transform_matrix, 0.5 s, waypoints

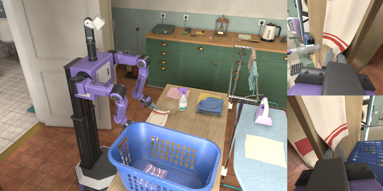R 464 -113 824, 82 -2 -57, 57 1 82, 16. L 457 258 824, 82 5 -57, -57 -1 -82, 17. Base. Camera 967 -1387 2032, -30 79 -53, 94 35 -1
right matrix: 0.014 0.571 0.821 0.464 1.000 0.009 -0.023 -0.113 -0.021 0.821 -0.571 0.824; gripper: 0.016
left matrix: 0.043 -0.571 0.820 0.457 -0.999 -0.011 0.045 0.258 -0.017 -0.821 -0.571 0.824; gripper: 0.017
base: 0.000 0.000 0.000

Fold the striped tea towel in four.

right matrix: 0.013 0.604 0.797 0.441 1.000 0.012 -0.025 -0.113 -0.025 0.797 -0.603 0.847; gripper: 0.017
left matrix: 0.042 -0.605 0.795 0.434 -0.999 -0.011 0.044 0.257 -0.018 -0.796 -0.605 0.847
